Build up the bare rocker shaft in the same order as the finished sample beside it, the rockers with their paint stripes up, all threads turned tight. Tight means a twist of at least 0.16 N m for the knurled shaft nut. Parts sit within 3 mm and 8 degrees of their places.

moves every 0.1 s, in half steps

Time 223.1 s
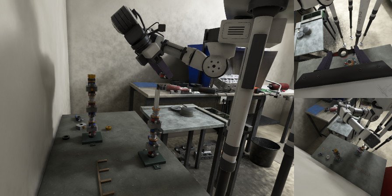C514 R517515401566571526535501406067e499478473

R509506486
hold
hold
hold
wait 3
R488500497
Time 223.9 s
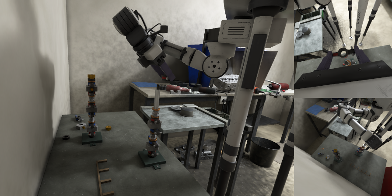C514 R518516399566571526536501407067e498478472

R475502491
R470506488
R473510490500498500500e492506483
R483512494e497496489
R492516497e502488497
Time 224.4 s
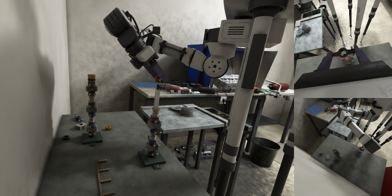C514 R512518397566571526536501407067e497479468

R498520499e503488499
R500524500e503490499
R500522500e500500500
R500518500e499504502
R500514500
